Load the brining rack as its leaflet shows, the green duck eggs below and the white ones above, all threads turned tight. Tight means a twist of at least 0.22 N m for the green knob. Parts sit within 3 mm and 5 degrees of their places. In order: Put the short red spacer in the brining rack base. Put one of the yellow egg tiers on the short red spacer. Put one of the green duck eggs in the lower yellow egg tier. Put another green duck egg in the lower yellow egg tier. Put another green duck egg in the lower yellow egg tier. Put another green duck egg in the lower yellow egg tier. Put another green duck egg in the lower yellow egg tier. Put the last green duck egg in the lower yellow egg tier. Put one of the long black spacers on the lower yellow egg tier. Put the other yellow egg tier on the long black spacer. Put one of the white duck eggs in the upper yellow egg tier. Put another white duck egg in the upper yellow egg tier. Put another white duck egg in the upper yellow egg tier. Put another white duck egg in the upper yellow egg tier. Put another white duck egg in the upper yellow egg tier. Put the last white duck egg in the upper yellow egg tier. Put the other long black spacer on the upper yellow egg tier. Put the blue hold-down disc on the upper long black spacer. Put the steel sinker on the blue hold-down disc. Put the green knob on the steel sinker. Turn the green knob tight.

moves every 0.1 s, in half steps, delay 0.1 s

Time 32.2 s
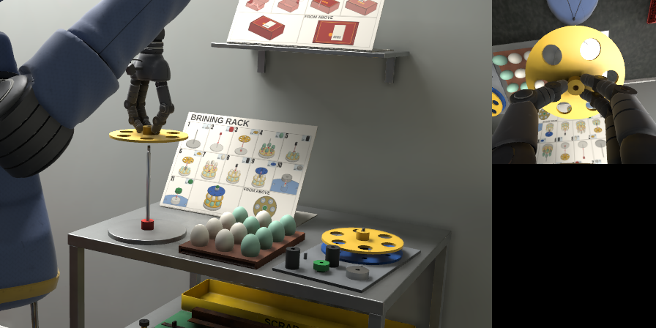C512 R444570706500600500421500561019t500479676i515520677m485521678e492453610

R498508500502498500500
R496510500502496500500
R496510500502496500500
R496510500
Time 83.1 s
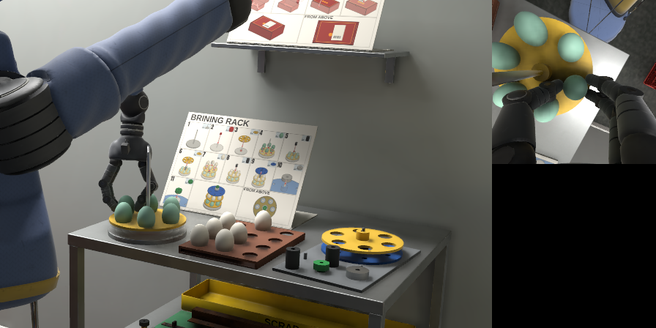C512 R428624714498597478400500510038t500470676i515529678m485531678e488494651

Rt500496500i500504500m500503500
Rm500503500
hold
Rt500498500i500502500
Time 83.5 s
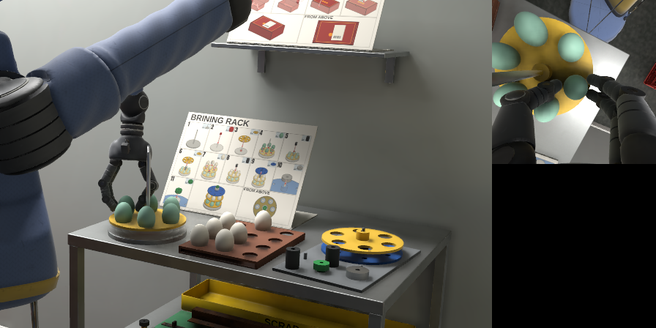C512 R428624714498597478400500510045t500466676i515533678m485534678e488494651

hold
Rt500498500
Ri500501500
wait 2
R498484502
R499466506t500503500i500496500m500496500e491478495
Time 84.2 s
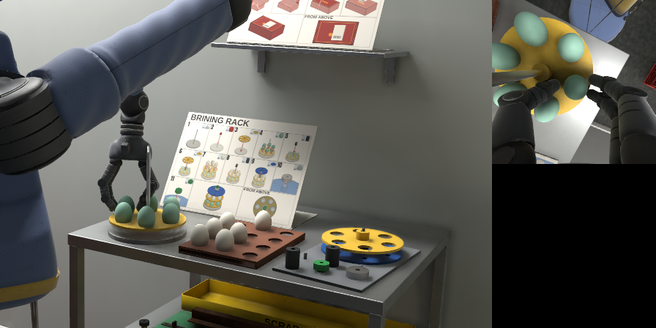C512 R428623714498597478400500510049t500463676i515535678m485535678e488494651

R501440512t500504500m500495500e485462490
R504422517i500495500m500495500e482454486
R528426519t500504500i500496500m500496500e490458481
R556444519t500501500i500499500m500499500e503468478
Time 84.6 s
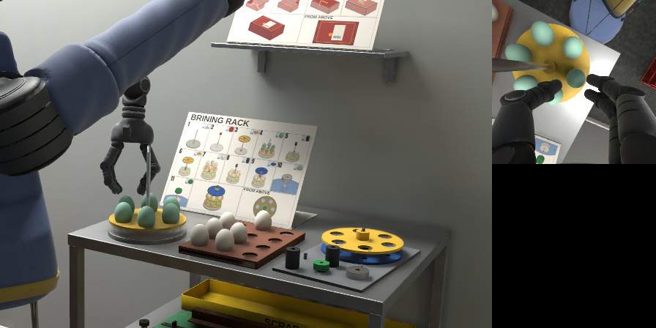C512 R430611717498598478400500510041t500467676i515531678m485530678e485487648

R587466516t500503499i500497499m500497499e515480478
R603484512t500500501i500499500m500499500e509472475
R610498505t500503500i500498500m500497500e507468473
R610502493t500504499i500497499m500496499e518478470
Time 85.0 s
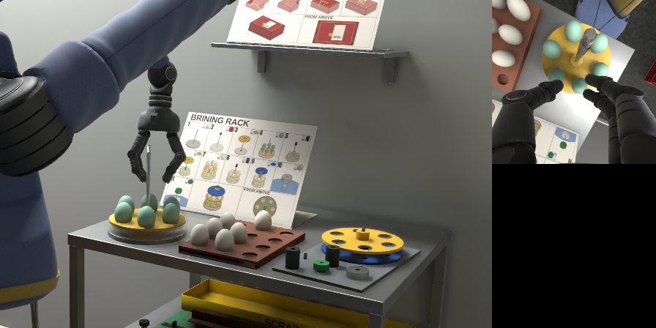C512 R448605721497597477400500510037t500469676i515528677m485528678e487480643

R606502472t500501500i500500501m500499500e539490462
R602502456m500502501e550494452
R598498441i500502501m500503501e555492444
R593498432e556492438
